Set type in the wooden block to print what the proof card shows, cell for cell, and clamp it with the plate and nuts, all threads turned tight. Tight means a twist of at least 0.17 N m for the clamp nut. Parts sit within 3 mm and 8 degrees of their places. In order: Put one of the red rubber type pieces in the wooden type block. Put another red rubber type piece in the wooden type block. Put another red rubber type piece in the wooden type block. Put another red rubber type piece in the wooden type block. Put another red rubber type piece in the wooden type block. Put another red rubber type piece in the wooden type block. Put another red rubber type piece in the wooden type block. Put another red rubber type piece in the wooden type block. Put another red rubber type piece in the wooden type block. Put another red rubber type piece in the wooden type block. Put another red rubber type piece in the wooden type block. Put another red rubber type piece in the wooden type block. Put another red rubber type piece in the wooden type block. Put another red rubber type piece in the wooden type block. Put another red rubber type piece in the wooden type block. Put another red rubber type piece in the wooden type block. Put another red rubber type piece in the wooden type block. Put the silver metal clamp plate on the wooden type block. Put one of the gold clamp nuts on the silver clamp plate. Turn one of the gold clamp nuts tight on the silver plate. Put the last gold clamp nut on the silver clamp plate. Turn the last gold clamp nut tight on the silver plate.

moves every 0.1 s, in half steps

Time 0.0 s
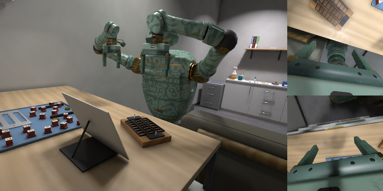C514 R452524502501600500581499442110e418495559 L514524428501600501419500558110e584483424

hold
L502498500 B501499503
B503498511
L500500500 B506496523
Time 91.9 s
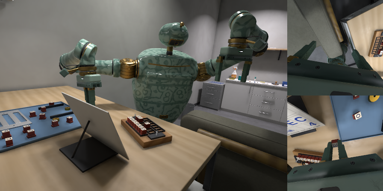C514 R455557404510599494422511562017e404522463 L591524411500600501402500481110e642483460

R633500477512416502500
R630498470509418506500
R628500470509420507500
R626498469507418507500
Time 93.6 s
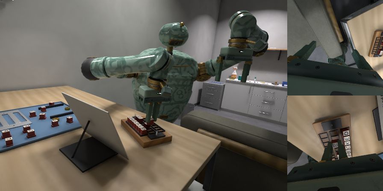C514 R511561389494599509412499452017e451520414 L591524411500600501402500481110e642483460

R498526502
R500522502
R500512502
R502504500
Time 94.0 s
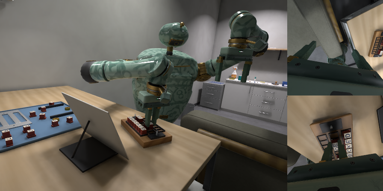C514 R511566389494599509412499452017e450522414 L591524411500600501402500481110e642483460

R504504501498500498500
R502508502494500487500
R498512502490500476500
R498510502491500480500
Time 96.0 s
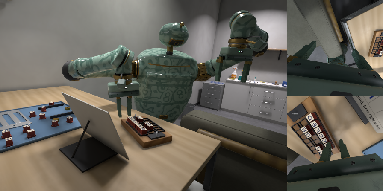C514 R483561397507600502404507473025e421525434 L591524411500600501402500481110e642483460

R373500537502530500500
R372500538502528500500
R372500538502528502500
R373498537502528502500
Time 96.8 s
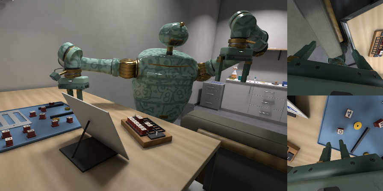C514 R430561413507600499401507515025e401519479 L591524411500600501402500481110e642483460

R374498527500532502500e497488568
R377500509497536504500e500496540
R403502460491540509500e500506490
R435502413486542514500e501512443
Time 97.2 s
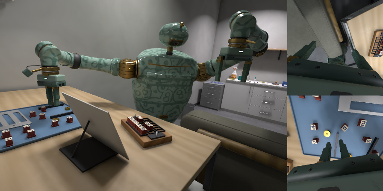C514 R406561414505600494408507540025e400518487 L591524411500600501402500481110e642483460

R470502380483538516500e504520410
R495500366481534517500
R507498363483532520500
R511502366485532520500
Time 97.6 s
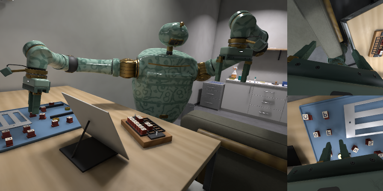C514 R401561388491598484421503562025e403521467 L591524411500600501402500481110e642483460

R512508370487528518500
R511516382490524515500
R510520410493516509500
R509520441495508505500
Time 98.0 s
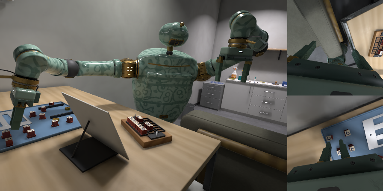C514 R403564364479596481433500574025e412525445 L591524411500600501402500481110e642483460

R507512471
hold
R502498498
hold
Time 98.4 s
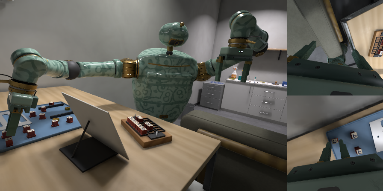C514 R403566361477595480434500575025e414525442 L591524411500600501402500481110e642483460

hold
hold
R500504498
R497514495
R493526493
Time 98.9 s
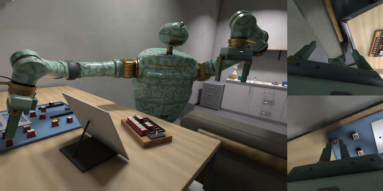C514 R403568360477595480434500575025e414526442 L591524411500600501402500481110e642483460

R493532493
R495522495
R498510498
hold
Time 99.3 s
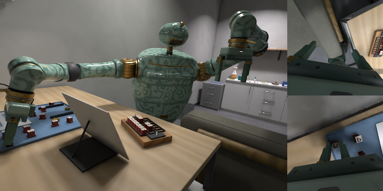C514 R402572358477595480434500575025e415528441 L591524411500600501402500481110e642483460

hold
R500498502500498500488
hold
hold
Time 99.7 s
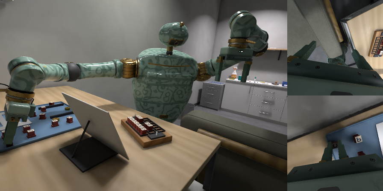C514 R402572359477595480433500574017e415528441 L591524411500600501402500481110e642483460

hold
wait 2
R500476502
R501452506500498500500
R509436534500484500500
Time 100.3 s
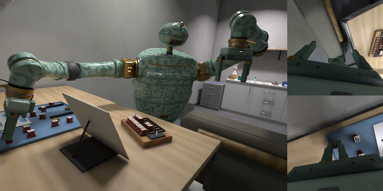C514 R402568359477595480433500574017e415526441 L591524411500600501402500481110e642483460

R518434568500466500500
R523448599500450498500
R530468620500440498500
R534486631502434498500
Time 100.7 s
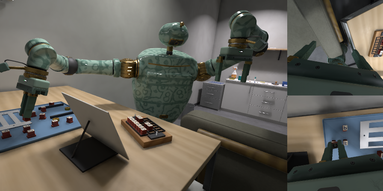C514 R407557377484595473413500548017e404522461 L591524411500600501402500481110e642483460

R536494633502432498500
R540498634502432498500e482488637
R548498629502432498500e496492627
R575500603504438499500e502496587
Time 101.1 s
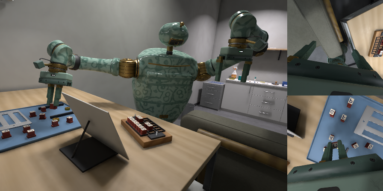C514 R416557405499595468400499502017e400519490 L591524411500600501402500481110e642483460

R604500569506446499500e503496533
R624500520506460501500e497502465
R630502482504476501500e498506409
R632502458504484503500e504512371
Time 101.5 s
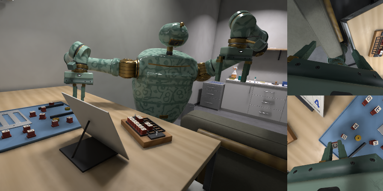C514 R440557411506596473404498473017e400519485 L591524411500600501402500481110e642483460

R631500456504488503500
R632498456502488502500
R631498456502488502500
R629498454502488502500
